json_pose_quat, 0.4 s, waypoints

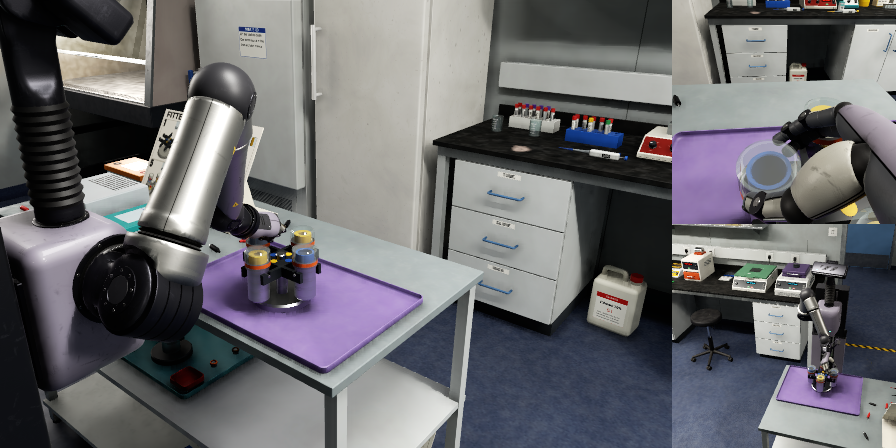R 498 107 139, 33 65 -69, 89 -46 -1, 45, tips 13 11 105, 20 68 105, 5 68 105, -8 36 47. Base. Camera -280 -741 627, 72 59 -38, 63 -77 0
{"arm": {"position": [0.498, 0.107, 0.139], "rotation": [0.209, -0.786, -0.474, -0.337], "gripper": 0.045, "thumb": [0.013, 0.011, 0.105], "index": [0.020, 0.068, 0.105], "middle": [0.005, 0.068, 0.105], "ring": [-0.008, 0.036, 0.047]}, "base": [0.000, 0.000, 0.000]}

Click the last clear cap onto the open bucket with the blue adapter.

{"arm": {"position": [0.497, 0.106, 0.131], "gripper": 0.030, "thumb": [0.014, 0.026, 0.103], "index": [0.019, 0.062, 0.105], "middle": [0.005, 0.060, 0.103], "ring": [-0.008, 0.036, 0.048]}}
